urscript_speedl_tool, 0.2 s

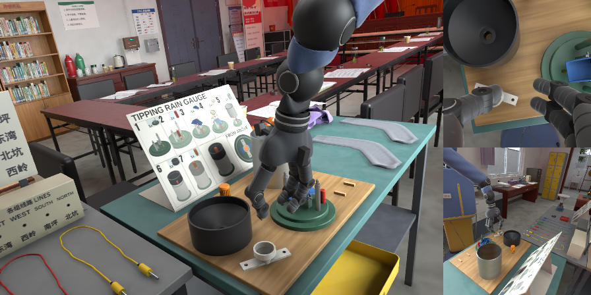R 68 348 568, -19 97 14, 84 9 54, 42, tips 0 -33 177, 15 32 178, -15 31 178. Camera 456, -4 35 94, 99 12 0

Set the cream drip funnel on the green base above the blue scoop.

speedl(in_tool([-0.029, -0.051, 0.017, 0.23, 0.11, -1.12]), a=5)
rq_move(185)
set_thumb([0.000, 0.000, 0.000])
set_index([0.000, 0.000, 0.000])
set_middle([0.000, 0.000, 0.000])
